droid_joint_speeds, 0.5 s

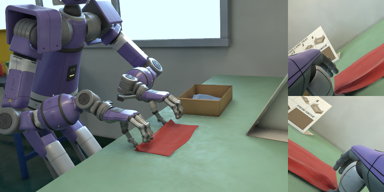R joints 15 24 -15 127 -14 -48 35, 478 -180 828, 50 0 -87, 87 0 50, 47, tips 15 18 124, 21 80 125, 4 80 126, -13 81 121. L joints 62 30 -79 119 -27 -84 83, 480 26 829, 50 0 -86, -86 0 -50, 51, tips 15 -17 123, 21 -82 125, 4 -83 125, -13 -82 122. Torso joints 413. Base. Camera 987 -957 1228, -51 82 -27, 86 51 -8

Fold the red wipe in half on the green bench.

[-0.06, 0.01, 0.02, 0.07, -0.01, -0.01, 0.00, 0.32, 0.000, -0.008, -0.001, 0.000, 0.000, 0.000, 0.000, 0.000, 0.000, 0.000, 0.000, 0.000, -0.01, 0.01, -0.02, 0.06, -0.02, -0.05, -0.01, 0.29, 0.001, 0.009, 0.000, 0.000, 0.000, 0.000, 0.000, 0.000, 0.000, 0.000, 0.000, 0.000, -0.001, 0.000, 0.000, 0.000]
